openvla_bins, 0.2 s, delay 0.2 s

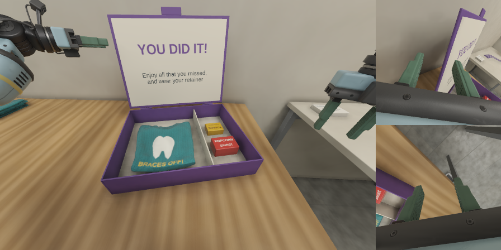R 354 8 300, -5 82 56, 83 34 -43, 51. L -303 -291 445, 78 -28 56, 63 32 -71, 49. Base. Head 3 38. Camera 367, 0 -79 -62

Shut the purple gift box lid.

128 128 128 128 128 128 118 133 129 128 129 129 127 114 128 128 128 128 128
